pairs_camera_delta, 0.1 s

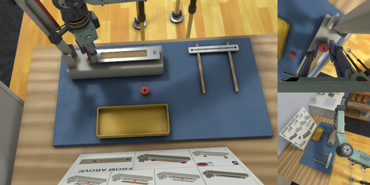R -143 -121 803, 5 41 91, -53 -76 38, 34. Camera 1580, -6 -41 -91

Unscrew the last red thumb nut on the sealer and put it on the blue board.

position x=+0 y=-1 z=+0 rotation rx=+0.0 ry=+0.3 rz=+0.5
